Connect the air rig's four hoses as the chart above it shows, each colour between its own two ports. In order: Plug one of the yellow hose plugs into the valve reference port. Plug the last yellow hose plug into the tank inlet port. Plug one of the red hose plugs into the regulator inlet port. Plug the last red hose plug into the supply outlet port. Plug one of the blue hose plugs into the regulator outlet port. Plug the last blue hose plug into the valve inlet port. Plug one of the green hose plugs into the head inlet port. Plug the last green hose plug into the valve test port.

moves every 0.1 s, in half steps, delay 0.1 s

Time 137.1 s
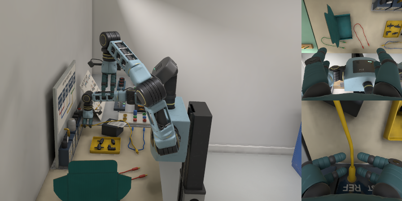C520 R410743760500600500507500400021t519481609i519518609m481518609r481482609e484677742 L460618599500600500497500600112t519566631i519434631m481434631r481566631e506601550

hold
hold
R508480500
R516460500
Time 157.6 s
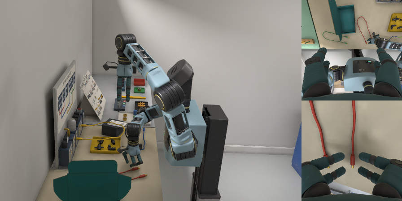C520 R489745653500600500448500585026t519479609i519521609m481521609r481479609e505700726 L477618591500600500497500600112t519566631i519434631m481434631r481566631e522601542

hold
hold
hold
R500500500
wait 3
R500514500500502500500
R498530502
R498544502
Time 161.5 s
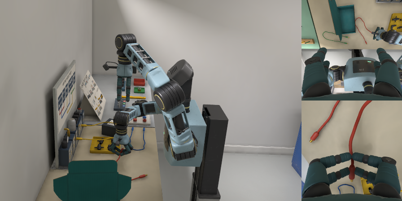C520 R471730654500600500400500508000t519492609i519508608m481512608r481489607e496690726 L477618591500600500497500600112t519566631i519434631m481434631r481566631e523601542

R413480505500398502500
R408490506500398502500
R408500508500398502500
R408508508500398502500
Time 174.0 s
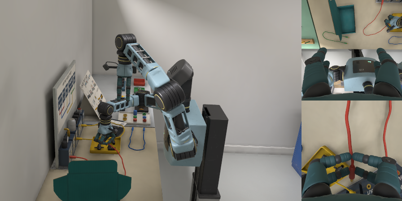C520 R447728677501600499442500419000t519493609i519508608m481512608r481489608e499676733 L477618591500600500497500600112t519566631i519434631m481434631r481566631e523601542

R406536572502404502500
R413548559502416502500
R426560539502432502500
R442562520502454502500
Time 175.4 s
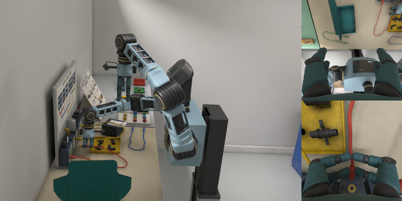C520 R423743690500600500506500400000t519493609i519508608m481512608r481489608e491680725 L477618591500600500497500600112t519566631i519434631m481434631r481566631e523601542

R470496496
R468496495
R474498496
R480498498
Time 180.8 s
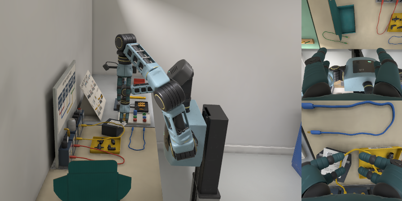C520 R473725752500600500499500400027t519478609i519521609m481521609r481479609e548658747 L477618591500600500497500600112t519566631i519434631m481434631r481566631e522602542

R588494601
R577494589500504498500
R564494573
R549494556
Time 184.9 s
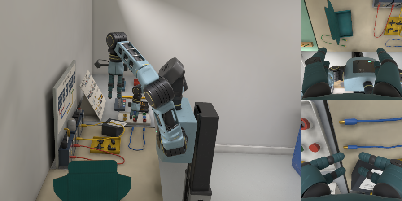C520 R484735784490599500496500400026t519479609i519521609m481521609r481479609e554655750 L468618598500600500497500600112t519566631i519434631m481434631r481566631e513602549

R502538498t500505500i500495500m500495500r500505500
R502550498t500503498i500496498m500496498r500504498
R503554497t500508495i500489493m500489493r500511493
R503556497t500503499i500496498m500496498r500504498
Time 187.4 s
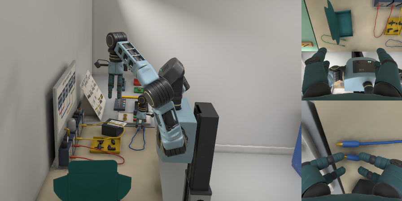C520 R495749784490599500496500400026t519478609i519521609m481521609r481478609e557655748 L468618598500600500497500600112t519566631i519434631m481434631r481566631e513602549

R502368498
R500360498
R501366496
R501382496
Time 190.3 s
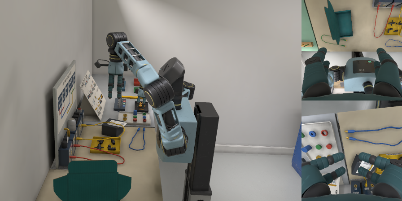C520 R495710784490599500496500400026t519478609i519521609m481521609r481478609e566663744 L468618598500600500497500600112t519566631i519434631m481434631r481566631e513601549

hold
R501506496500512498500
R501516494500524498500
R500528492500542498500
R500536490498558498500
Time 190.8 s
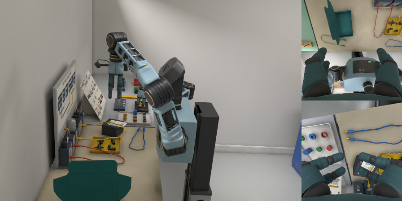C520 R495712783491600501488500401026t519478609i519521609m481521609r481478609e566663744 L468618598500600500497500600112t519566631i519434631m481434631r481566631e513601549

R501544488499574496500
R499548487499584496500e495502503
R499552485497590495500e495508505
R499552485497592497500
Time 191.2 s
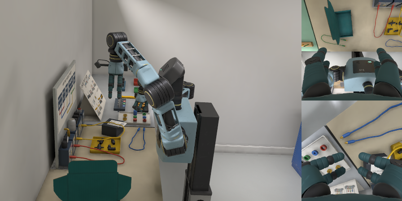C520 R495719782494600504449500414026t519478609i519521609m481521609r481478609e566663744 L468618598500600500497500600112t519566631i519434631m481434631r481566631e513601549

R499552487497592497500
R499552487497592497500
R497552485497592497500
R499550485494592499500e486506509
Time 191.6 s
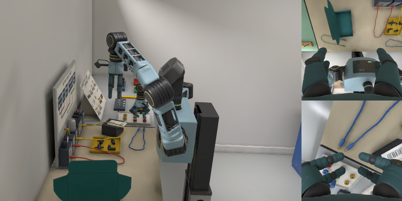C520 R494727780498600504416500446026t519478609i519521609m481521609r481478609e564664745 L468618598500600500497500600112t519566631i519434631m481434631r481566631e513601549

R499548485496590499500e488508508
R499546487496584501500e490510506
R498544489496574501500e489512504
R502546492496562501500
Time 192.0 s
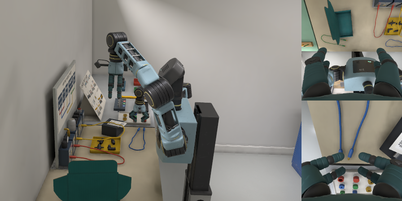C520 R494736778500600501400500499026t519478609i519521609m481521609r481478609e562664747 L468618598500600500497500600112t519566631i519434631m481434631r481566631e513602549

R501546494498542500500
R503544497500524500500
R503530497
hold
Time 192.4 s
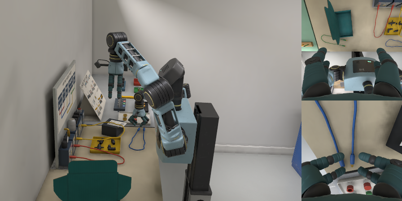C520 R494743777500600500402500522026t519478609i519521609m481521609r481478609e560666747 L468618598500600500497500600112t519566631i519434631m481434631r481566631e513602549

hold
hold
hold
R498514498t500502499i500497499m500497499r500503499
R497530497500502500500t500508496i500489494m500489494r500511494
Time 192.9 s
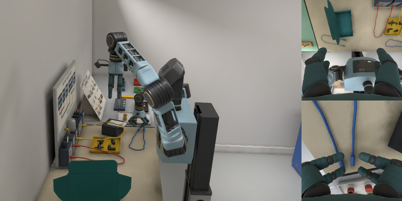C520 R494745777500600500403500523026t519478609i519521609m481521609r481478609e560666748 L468618598500600500497500600112t519566631i519434631m481434631r481566631e512602549

R497544497t500503498i500495497m500495497r500505497
R497548497t500508495i500489493m500489493r500511493
R498542498t500503502i500498503m500498503r500502503
R500534498i500499504m500499504r500501504
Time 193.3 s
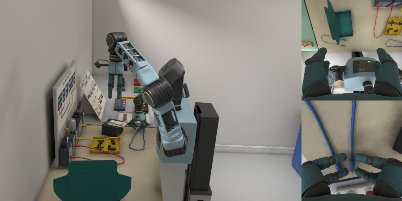C520 R493752777500600500403501524013t519484607i519513605m481513605r481486605e557666749 L468618598500600500497500600112t519566631i519434631m481434631r481566631e513602549

R502520498t500502503i500500505m500499505r500501505
Rt500504501i500497502m500502502r500498502
Rt500505500i500496501
Rt500505500i500495500
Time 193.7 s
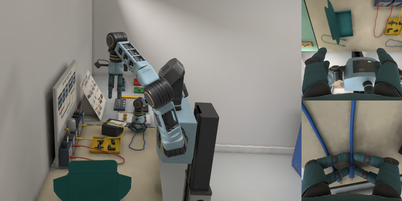C520 R493755777500600500403500524007t519488609i519511609m481512608r481488608e556667749 L468618598500600500497500600112t519566631i519434631m481434631r481566631e513602549

Rt500505500i500495500
Rt500505500i500495500r500499501
Rt500504497i500494496m500494497r500506498
Rt500511490i500483485m500483487r500517487
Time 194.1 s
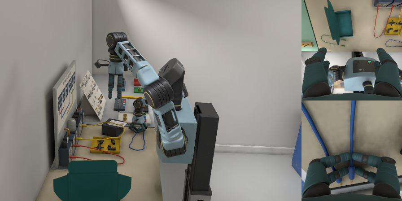C520 R493756777500600500403500524000t519492610i519508610m481514609r481485609e556667750 L468618598500600500497500600112t519566631i519434631m481434631r481566631e512602549

Rt500517482i500477473m500476476r500524476
Rt500518481i500476471m500476474r500524474
Rm500477475
Rt500516484i500477474m500478477r500523477
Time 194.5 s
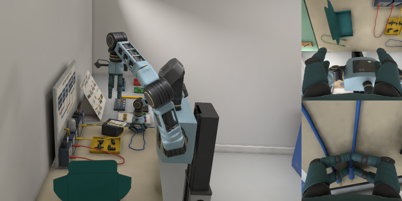C520 R493756777500600500403500524000t519493608i519507608m481510607r481488607e556667750 L468618598500600500497500600112t519566631i519434631m481434631r481566631e512602549

Rt500515486i500479477m500480480r500521480
Rt500513488i500480480m500482483r500519483
R500490498t500512490i500482484m500484486r500517486
R501470496500498502500t500510492i500484487m500486489r500515489e516500493
R493444484500490502500t500509493i500487489m500488491r500513491e523498491
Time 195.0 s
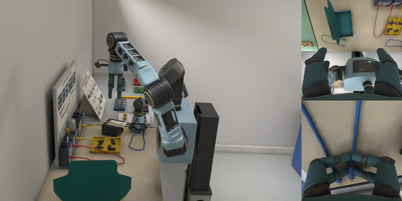C520 R493756777500600500403500524000t519493609i519507608m481510607r481488608e556667750 L468618598500600500497500600112t519566631i519434631m481434631r481566631e512602549

R483422464500478502500t500507495i500489492m500491494r500510494e523494491
R467410435500466500500t500505497i500492495m500494496r500507496e513490495
R449412407500452500500t500503498i500495497m500497498r500505498e498492502
R437418388500444498500r500504498e479496510
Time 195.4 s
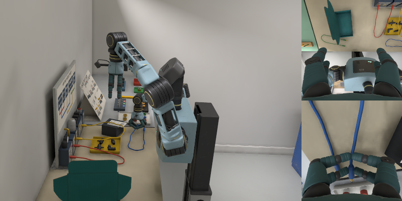C520 R490745772499600500401499515000t519493609i519507609m481511608r481487609e559666748 L468618598500600500497500600112t519566631i519434631m481434631r481566631e513602549

R429426374500436500500i500495497e464500515
R426436369498434500500
R424446362498434500500
R423458358498434500500
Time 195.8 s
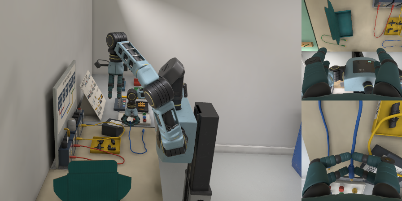C520 R479733753500600500402500481000t519492610i519507609m481512609r481486609e555665750 L468618598500600500497500600112t519566631i519434631m481434631r481566631e513602549

R423468356498434500500
R421480356498434500500
R421488356498434500500
R421496356498436502500
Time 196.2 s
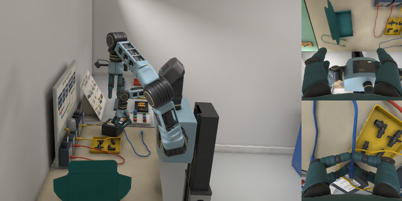C520 R466727731500600500415500447000t519492610i519508610m481512609r481486609e538665754 L468618598500600500497500600112t519566631i519434631m481434631r481566631e513601549

R422502354498436502500
R422506354498434502500
R422510354498434502500e342500453
R420514353500434502500e346496437
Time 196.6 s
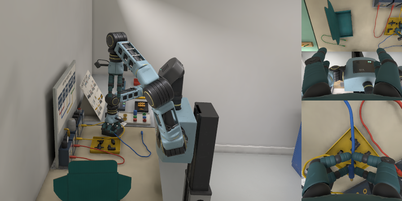C520 R454727711501600500436500423000t519492610i519508610m481512609r481486609e514665752 L468618598500600500497500600112t519566631i519434631m481434631r481566631e513601549

R420516353500434502500
R421524358500436502500
R423530366498440502500
R429544392498448502500
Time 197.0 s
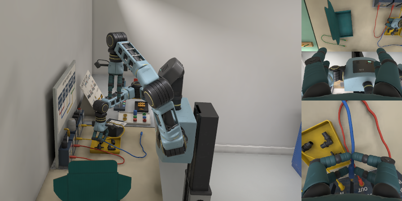C520 R439730684501600500473501404000t519492610i519508610m481512609r481486609e489665741 L468618598500600500497500600112t519566631i519434631m481434631r481566631e513601549

R436556427498460502500
R448560458500474502500
R455552480499484504500
R467538493
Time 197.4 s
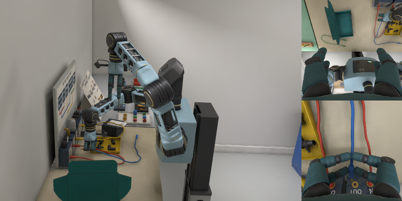C520 R428738670502600500498500400000t519492610i519508610m481512609r481486609e476669728 L468618598500600500497500600112t519566631i519434631m481434631r481566631e513601549

hold
hold
hold
hold
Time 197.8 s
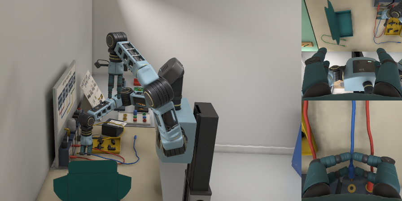C520 R424743669501600500502500400000t519492610i519508610m481512609r481486609e474671724 L468618598500600500497500600112t519566631i519434631m481434631r481566631e513601549

hold
R490496500
R480494500
R471492500
R471494500
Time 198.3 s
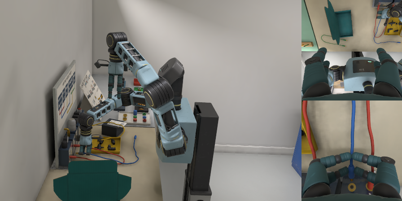C520 R422743669500600500502500400000t519492610i519508610m481512609r481486609e474671724 L468618598500600500497500600112t519566631i519434631m481434631r481566631e513601549

R476496499
R480498498
R484498499
R484498500
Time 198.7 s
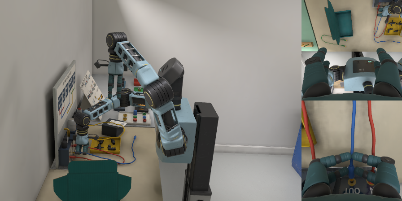C520 R417742669500600500502500400000t519492610i519508610m481512609r481486609e472672721 L468618598500600500497500600112t519566631i519434631m481434631r481566631e513601549

R484500499
R484500499
R486500499
Rt500504497i500494495m500495497r500506496
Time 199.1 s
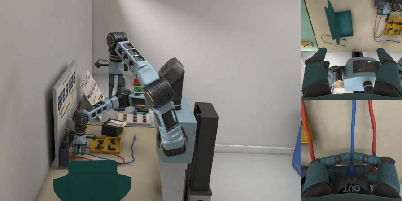C520 R415742669500600500502500400000t519492610i519508610m481512609r481486609e471672719 L468618598500600500497500600112t519566631i519434631m481434631r481566631e513601549

Ri500494496m500496497
Ri500495496m500496498r500504497
Rt500503498
hold
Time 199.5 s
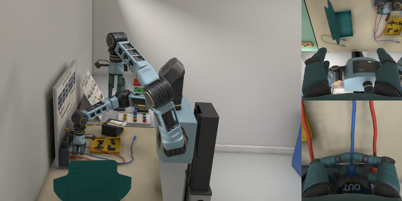C520 R414743669500600500502500400000t519492610i519508610m481512608r481487609e470672718 L468618598500600500497500600112t519566631i519434631m481434631r481566631e513602549

R502498500
hold
hold
hold
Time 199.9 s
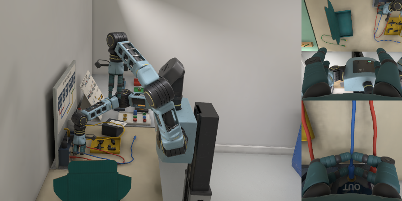C520 R414742669500600500502500400000t519492610i519508610m481512608r481486609e471672719 L468618598500600500497500600112t519566631i519434631m481434631r481566631e513601549

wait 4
Ri500495497m500497498
R500498500t500500499i500499498m500499499r500502499
R498498500t500495499i500505499m500502500r500499500
Rt500492499i500509499m500504500r500497500
Rt500492500m500504500r500497500
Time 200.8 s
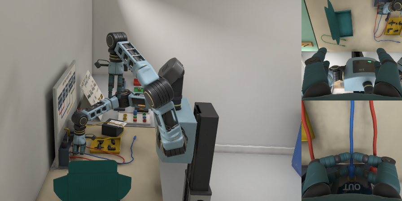C520 R414742669500600500502500400002t519491609i519509609m481513609r481486609e471672719 L468618598500600500497500600112t519566631i519434631m481434631r481566631e513601549

Rt500495500
hold
hold
R502500500
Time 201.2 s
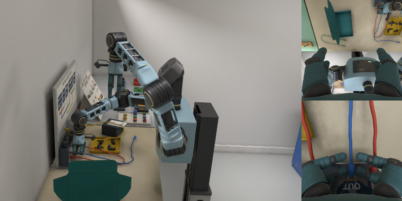C520 R413742669500600500502500400017t519483609i519516609m481516609r481483609e470672718 L468618598500600500497500600112t519566631i519434631m481434631r481566631e513601549

R500502500500498500500
R498504500t500505500i500495500m500495500r500505500
hold
Rt500505500i500495500m500495500r500505500
